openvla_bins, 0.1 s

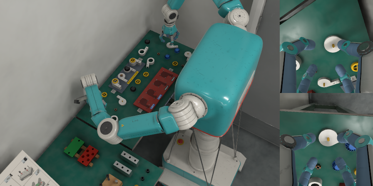R 170 -311 2084, 6 56 83, 25 79 -55, 51, tips 0 -32 123, 32 0 123, 0 32 123, -32 0 123. L -221 67 1848, 6 55 83, -95 -23 22, 52, tips 0 33 123, 32 0 123, 0 -32 123, -32 0 123. Base. Camera 2415, -6 -56 -83

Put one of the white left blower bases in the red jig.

128 128 128 128 129 129 103 128 128 128 128 128 128 128 128 128 128 128 128 128 128 128 128 128 128 104 128 128 128 128 128 128 128 128 128 128 128 128 128 128 128
